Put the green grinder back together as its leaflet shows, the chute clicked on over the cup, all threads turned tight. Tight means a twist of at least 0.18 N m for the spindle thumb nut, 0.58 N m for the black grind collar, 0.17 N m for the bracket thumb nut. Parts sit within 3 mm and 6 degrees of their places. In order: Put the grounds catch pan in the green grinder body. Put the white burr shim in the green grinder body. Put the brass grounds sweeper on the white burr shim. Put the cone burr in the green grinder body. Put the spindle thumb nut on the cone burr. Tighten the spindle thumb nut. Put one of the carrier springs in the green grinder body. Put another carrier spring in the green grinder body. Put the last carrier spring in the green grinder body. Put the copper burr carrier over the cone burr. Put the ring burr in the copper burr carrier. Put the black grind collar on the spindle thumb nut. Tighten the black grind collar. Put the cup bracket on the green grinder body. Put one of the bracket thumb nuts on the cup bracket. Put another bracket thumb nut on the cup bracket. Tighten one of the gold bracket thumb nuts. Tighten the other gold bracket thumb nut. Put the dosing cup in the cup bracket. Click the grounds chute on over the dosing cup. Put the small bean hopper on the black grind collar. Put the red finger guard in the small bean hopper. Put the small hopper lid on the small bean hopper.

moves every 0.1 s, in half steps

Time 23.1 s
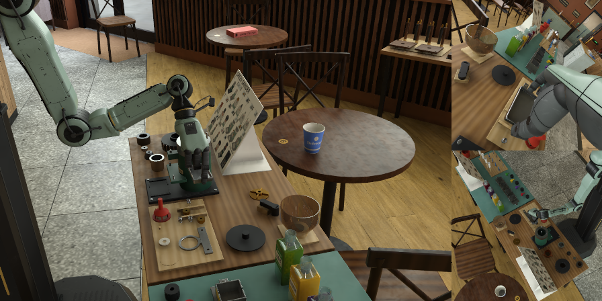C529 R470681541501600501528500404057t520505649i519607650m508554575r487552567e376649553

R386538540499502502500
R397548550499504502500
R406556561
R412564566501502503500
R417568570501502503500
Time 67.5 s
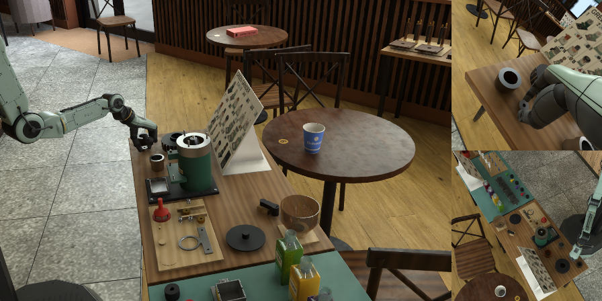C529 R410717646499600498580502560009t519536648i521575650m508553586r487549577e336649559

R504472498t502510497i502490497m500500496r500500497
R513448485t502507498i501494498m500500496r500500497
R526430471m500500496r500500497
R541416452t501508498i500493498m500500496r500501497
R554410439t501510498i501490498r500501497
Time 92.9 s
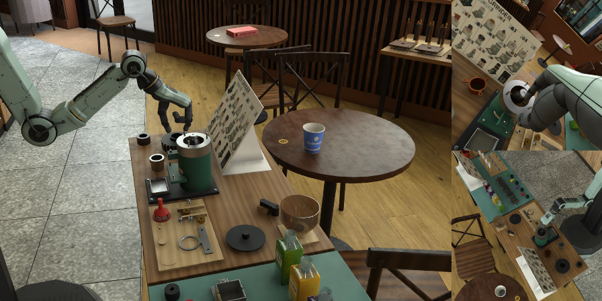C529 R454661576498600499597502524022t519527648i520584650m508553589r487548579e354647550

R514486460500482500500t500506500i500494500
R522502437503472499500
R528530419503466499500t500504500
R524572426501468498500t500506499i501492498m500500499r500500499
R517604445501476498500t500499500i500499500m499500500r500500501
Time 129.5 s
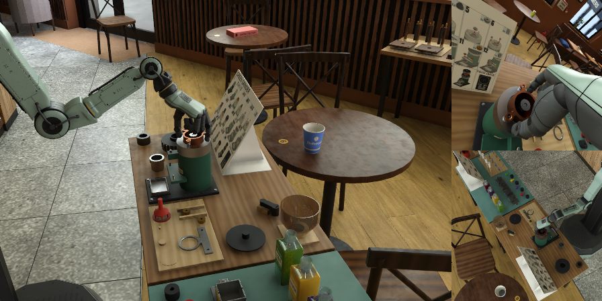C529 R466670580499600501596501473053t519507649i520605650m508552584r487549575e360644557

Rm500500506r500499506
Rt500501500
Rr500500503
R500496500m500500501
R500482500
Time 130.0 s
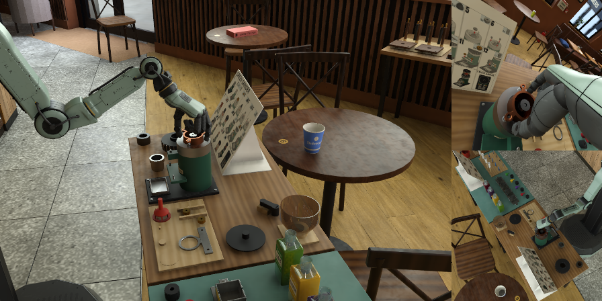C529 R466670580499600501596501473051t519508649i519604650m508552589r487548580e360644557

R500468500
R500466500
R500472500
R500484500
hold
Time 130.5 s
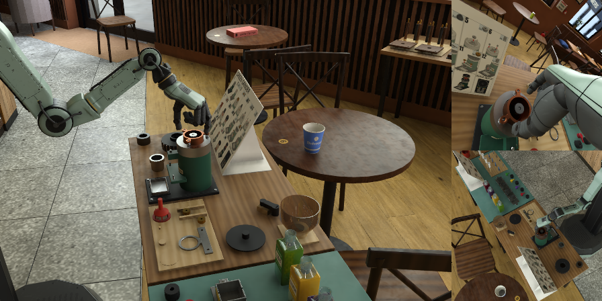C529 R466663580499600501596501473051t519508649i519604650m508552589r487548580e363643558

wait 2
Ri501501500m500500501
Rt500495501i503506501m499501514
Rt500488500i506510501m498511537
Rt500482499i507517499m499545554
Rt500484498i507511499m501569545
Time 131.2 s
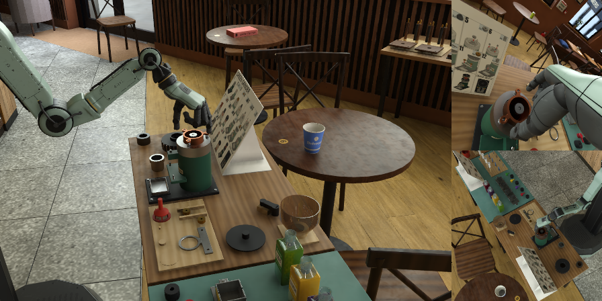C529 R466663580499600501596501473073t519497649i525615651m506563627r487548580e363643558

Ri506509499m502562523
Ri504505499m502531503
Rm501512499
hold
R492498509t500503501i500494501m500496501
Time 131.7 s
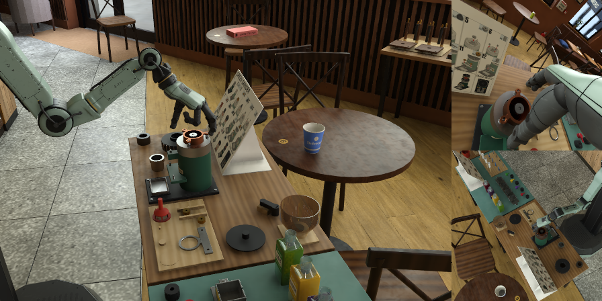C529 R466663580499600501596501473115t519487647i531625649m508625649r487548580e363643558

R481496526t500507501i500491500m500490500
R464496551t500510501i500488500m500487500
R447498576500498500500t500511501i500490500m500489500
R434502591t500510500i500490500m500489500
R428508597t500510500i500489500m500489500
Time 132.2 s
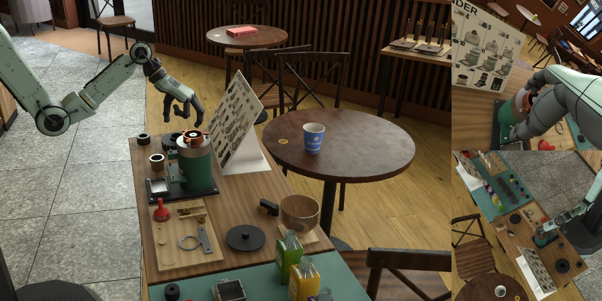C529 R455662596500600501596501474090t519500649i531609650m508609650r487548580e357644562

R427516599499498502500t500510500i500495500m500495500
R429522600t500503500i500495500m500496500
R429530600500498500500t500503500i500498500
R430536598t500503500
R430542594501498503500
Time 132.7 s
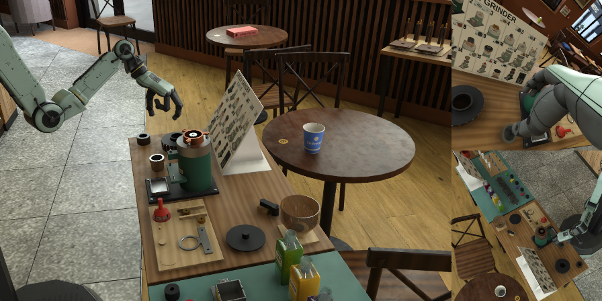C529 R435669623500600500597500475074t519509649i531601650m508602650r487548580e349645569

R433548593501496503500t500501500i500498500m500498500
R434556591t501507500i500495500m500495500r500500498
R436560588t500499500i500499500m501500500r499500500
R437566586502498501500t500500499i500501500m500501500r500500501
R441570583t500498500i500503500r500500501
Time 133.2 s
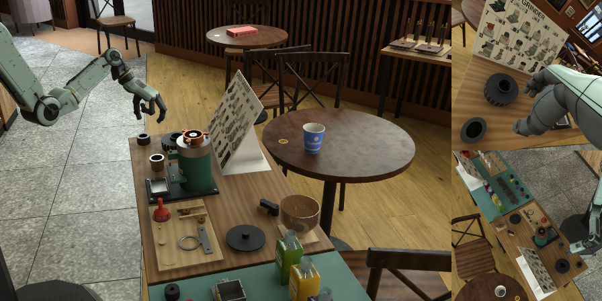C529 R417685648500600500597500477069t519511649i531599650m509600650r486548579e344644578

R445570577
R451566569502498501500
R465556549
R482540524
R494524506
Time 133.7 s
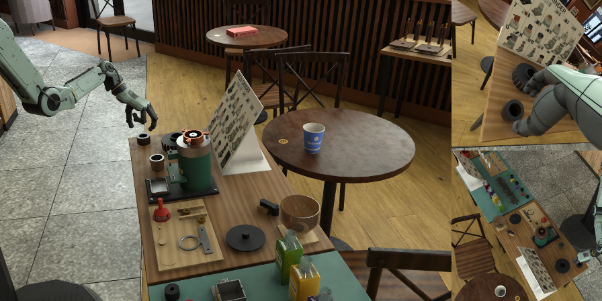C529 R405702664500600499597500477070t520511649i531601650m508601650r487548580e342640587

R500510500
hold
hold
hold
R502514501501500498500
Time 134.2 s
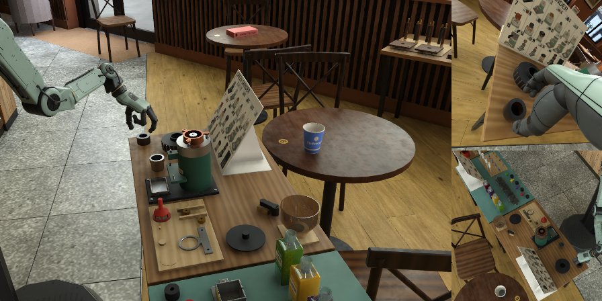C529 R405703664499600500597501478070t520511649i531601650m508601650r487548580e342640587

R503530502
R504538500
R504538500
R500530500
R498518499
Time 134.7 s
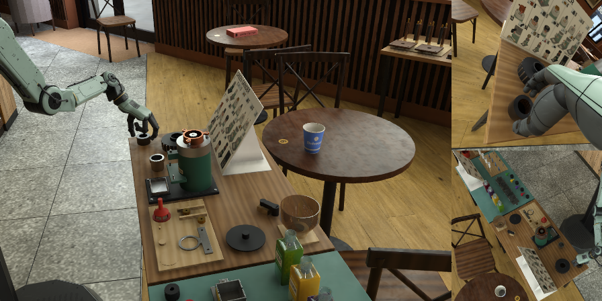C529 R406712664500600500597500477070t520511649i531601650m508601650r487548580e343639588

hold
R501502498
hold
R500500500
Rt500501500i500498500m500498500
Rt500505500i500495500m500495500
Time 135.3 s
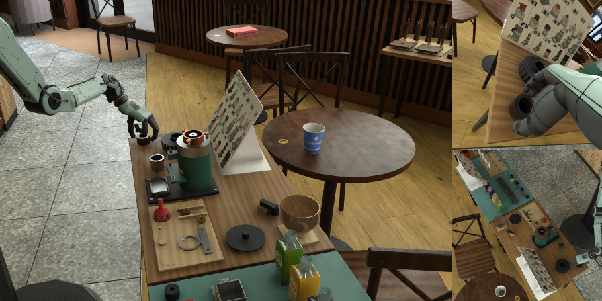C529 R406713664500600500597500478070t520511649i531601650m508601650r487548580e343639588

Ri500495500
Ri500495500m500495500
Rt500504500i500495500m500495500
Ri500495500m500495500
Rt500504500i500495500m500495500
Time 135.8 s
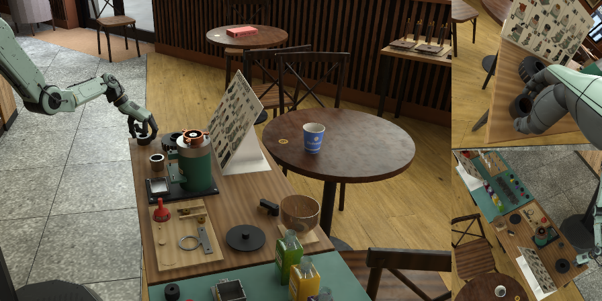C529 R406713664500600500597500478056t520518649i531593650m508592650r487548580e343640588

Rt500504500i500495500m500495500
Rt500504500i500500501m500495500
Ri500498500m500498500
Rt501516497i499493499m500494498r500500497
Rt502527494i499487497m500488496r500500496
R500498500t502531493i499485497m500486496
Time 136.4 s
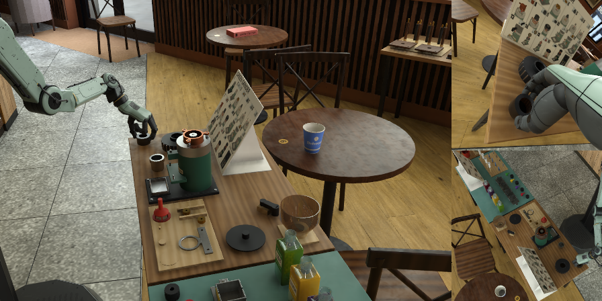C529 R406713664500600500597500478048t520522649i531590650m508589650r487548577e343640588

R500486500t502531492i499483496m500484495r500500496
R501470498
R506444494r500500497
R512418484i498484497r500501497
R526404462
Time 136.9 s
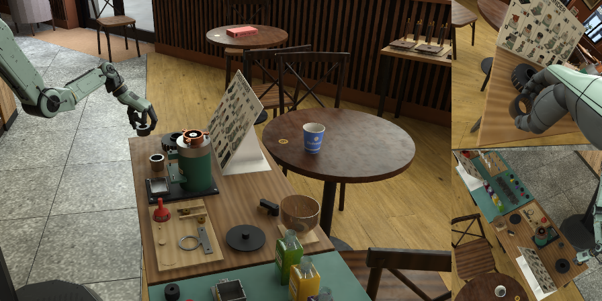C529 R408699661500600501597500478048t520522649i531589650m509588650r487549572e342641585

R544404440500502500500t503531492r500501497
R555410423
R561416418r500501497
R563422414498502499500
R565428411
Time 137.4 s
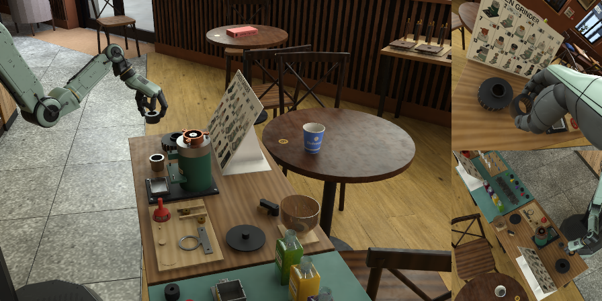C529 R423676640500600501597500476048t520522649i531589650m509589650r487550568e345644575

R567434407498502499500m499484495r500502499
R569440404
R570446402498502499500
R571452400
R574460399498504499500
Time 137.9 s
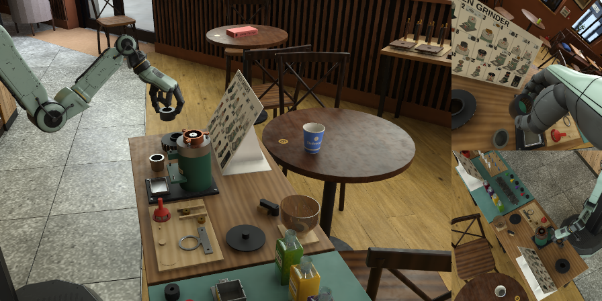C529 R443661613500600501597500475048t520522649i531589650m508589650r487552567e352644568

R575466398
R575474398
R573482397500502500500
R570488402
R562494416499502497500
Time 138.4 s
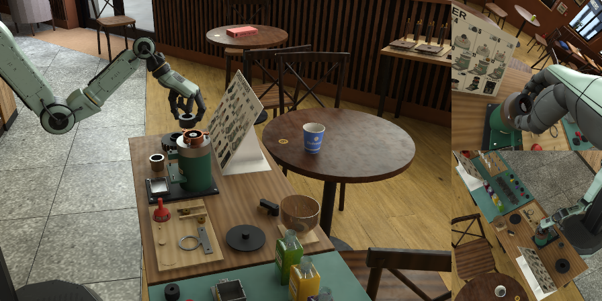C529 R463656585499600501596501473048t520522649i531589650m508589650r487552567e363642561

R536508449
R514516480
R501514498
hold
hold
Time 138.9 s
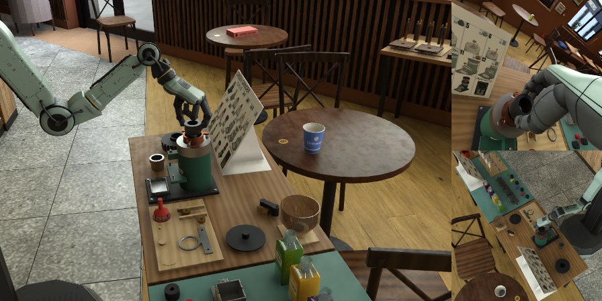C529 R466659581500600501596500473048t520522649i531589650m508589650r487552567e364642558

hold
R499502497500502500500
R498508496501502503500
R498512499
R500512500
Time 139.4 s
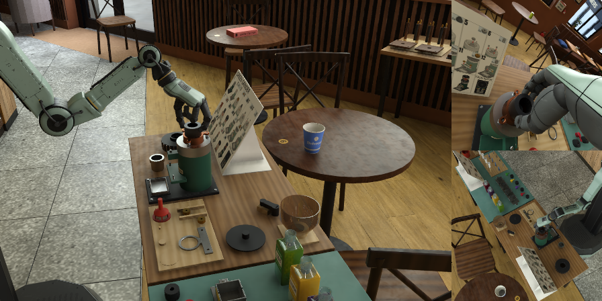C529 R466661580499600501596501472048t520522649i531589650m508589650r487552567e364642558

R500514500
R498514499
R498512499
R500510500
hold
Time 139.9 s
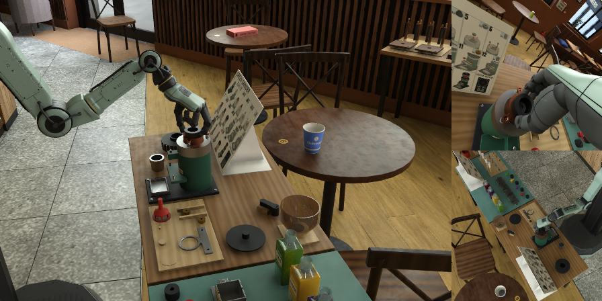C529 R466665580499600501596501472048t520522649i531589650m508589650r487552567e362643558

hold
R500502500t502524495i498487498m499488497
Rt501508499i499496499m500496499
Rt500499500i500501500m500501500
R500500500
Ri500501500m500501500
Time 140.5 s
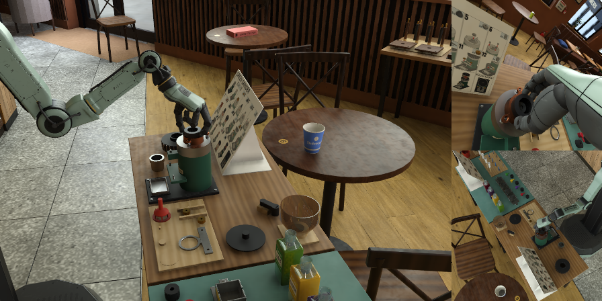C529 R466665580500600501596501472051t520520649i531591650m508590650r487552567e362643558

Rt500500499i500501500m500501500
Rt500497500i500504500m500503500
Rt500494500i500508500m500507500r500498503
Rt500492500i500512500m500510500r500497507
Rt500492500i500512500m500509500r500497508
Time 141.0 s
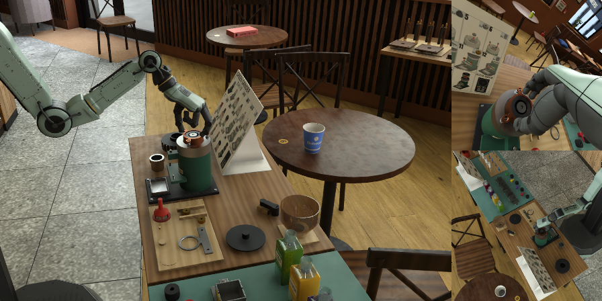C529 R466665580499600501596501472062t520516648i531598650m508596650r487550570e362643558

Ri500505500r500498508
Ri500499500r500499505
Rr500500504
hold
hold
Rt500501500
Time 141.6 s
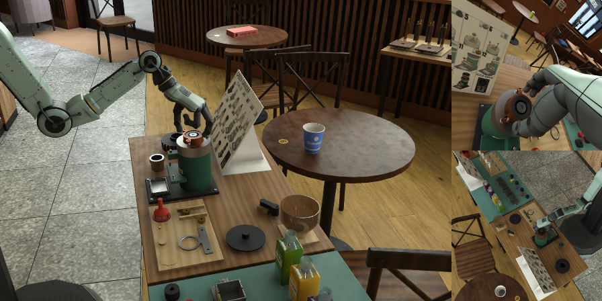C529 R466665580499600501596501472072t520510648i531602650m508601650r487549580e362643558

R500496500
R498478499
R497464505
R489476540500494500500
R476498578500488500500
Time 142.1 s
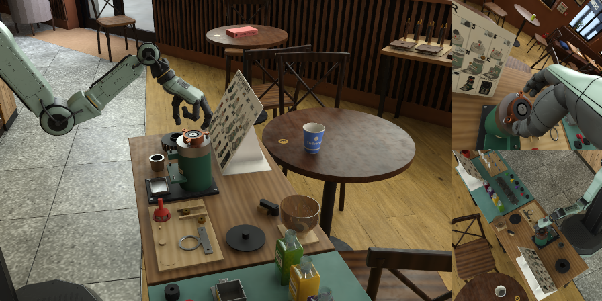C529 R464660586500600501597501475072t520511648i531601650m508601650r487549580e363642559

R468518599500484500500
R466532607500484500500
R466542607500484500500
R467544606500484500500
R468548604500484500500
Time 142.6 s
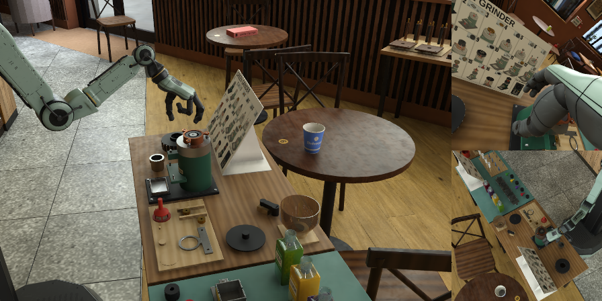C529 R455670615500600500600500490072t520511648i531601650m508601650r487549580e359643567

R469552602501484498500
R469556602503484499500
R468560599502484501500
R470564596502484501500
R472564592503486499500
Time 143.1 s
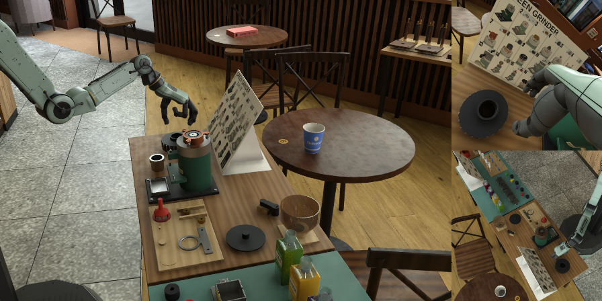C529 R446687643499600499600501505071t520511648i531601650m508601650r487549580e357641576

R476560583503488499500
R479554569503490499500
R489544540503494499500
R497530514
R500516500
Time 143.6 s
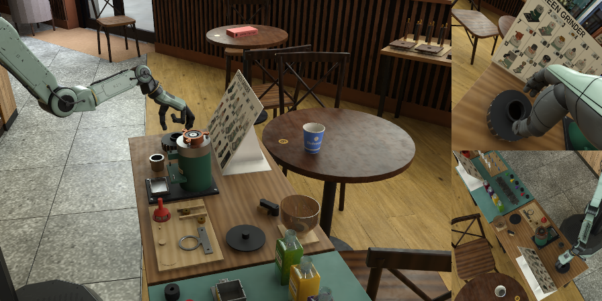C529 R443699655499600500599501511071t520511648i531601650m508601650r487549580e357638582

hold
hold
hold
R503516499498498499500
R503530499
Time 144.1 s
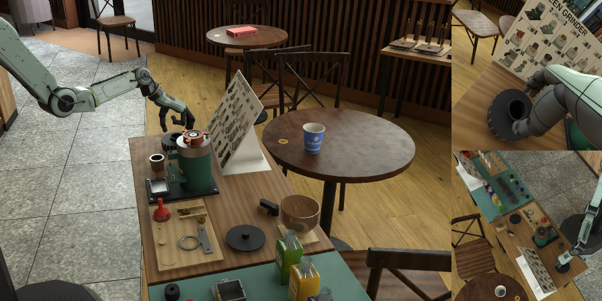C529 R443701655500600499599500512071t520511648i531601650m508601650r487549580e357638582

R501538498
R500536500
R500528500
R500516500
R500508500
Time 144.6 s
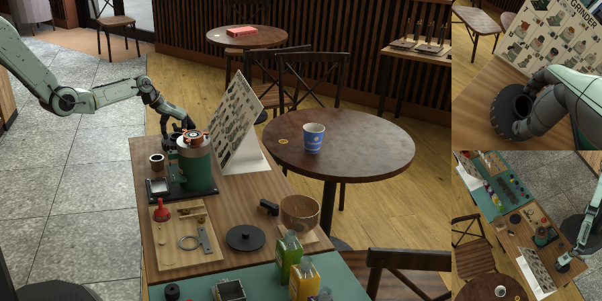C529 R443708655500600499599500512071t520511648i531601650m508601650r487549580e358638583

hold
Ri500501500
hold
Rt500502500i500498500m500499500
Rt500506500i500495500m500495500
hold
Ri500495500
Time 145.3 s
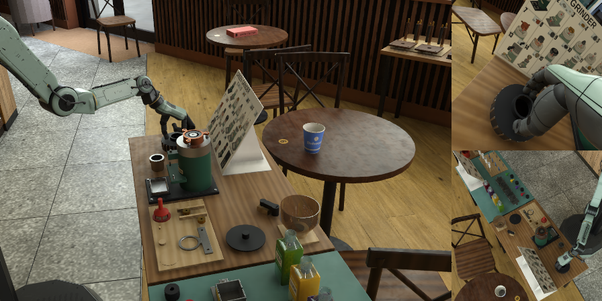C529 R443708655500600500599500512065t520514648i531598650m508597650r487549580e358638583

Rt500505500i500495500m500495500
Rt500505500i500495500m500495500
Ri500495500
Rt500504500i500495500m500495500
Rt500504500i500495500m500496500
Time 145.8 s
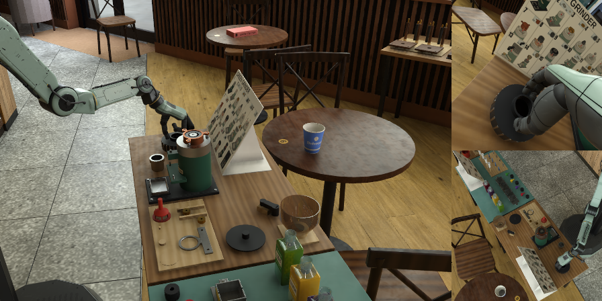C529 R443708655500600500599500512056t520517649i531594650m508591650r487549580e358638583

Rt500504500i500495500m500496500
Rt500499500i500495500m500501500
Ri500495500
Ri500494500
hold
Rt500501500i499494500
Rt500502500i499498500
Rt501515499i499493499m500494499r500500498
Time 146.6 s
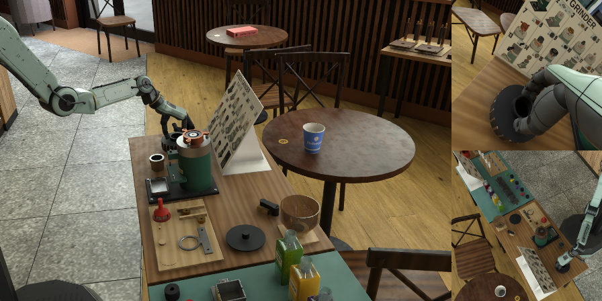C529 R443708655501600500599499512054t520516649i531589651m508591650r487549580e358638583

Rt502528495i498487497m500488497r500500496
R497502498t503536492i498481495m500484495
R499494497r500500496
R501480498500498500500t502535491i498479495m499483495r500500497
R505456491500494500500r500500497
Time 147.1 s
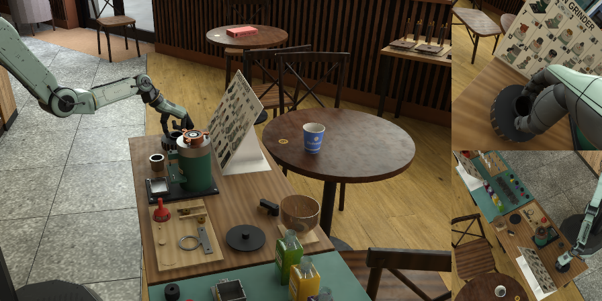C529 R443705655501600500599500513049t519520649i531588650m508588649r487549574e357638582

R507438476500490500500t503535491r500501497
R512422459500482500500
R518414444500474500500r500501497
R522408434499470502500
R521406431499470502500r500501497
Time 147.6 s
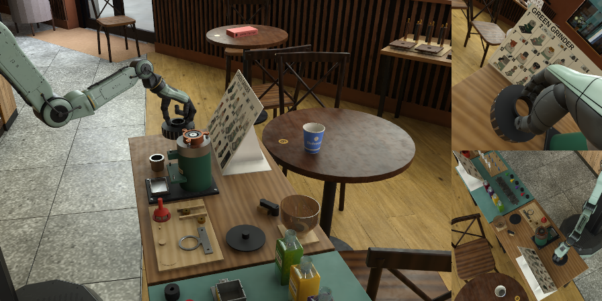C529 R447683641501600500594499534049t519520649i531587650m507588649r487550570e356642572

R523406428500468500500
R525410424499466502500
R527414421499464502500r500501499
R528418415500462500500
R529428409499458502500
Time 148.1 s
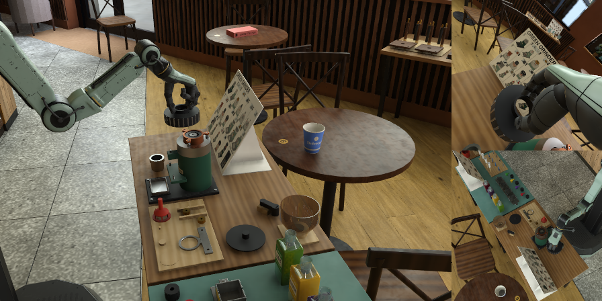C529 R454660619501600500577499563049t519520649i531587650m507588649r487551568e362642564

R532432403499456502500
R535440398499456502500
R535450395499454502500
R534460393499452502500
R536470394499452502500
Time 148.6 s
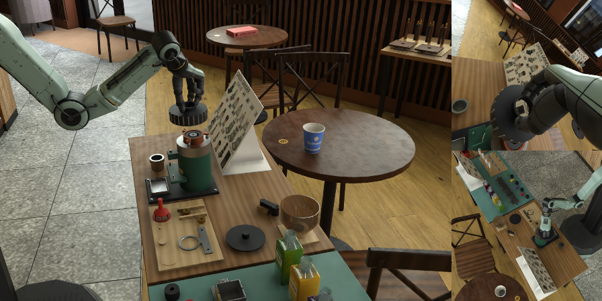C529 R463647591501600500543499590049t519520649i531587650m507588649r487552568e379635553

R528502415499462502500
R519534442500474500500
R510544471
R502532492499496502500
R498516499
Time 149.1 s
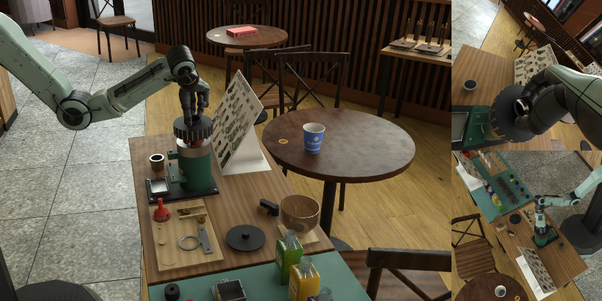C529 R466654580500600500526500596049t519520649i531587650m507588649r487552568e385632547

R500504500
hold
hold
R498502503498502499500
R497508505
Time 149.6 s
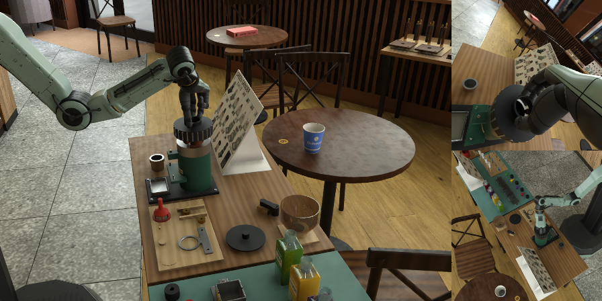C529 R466655581501600499527500596049t519520649i531587650m507588649r487552568e384632547

R498512503
R500514500
R501516498
R501516498
R498514499
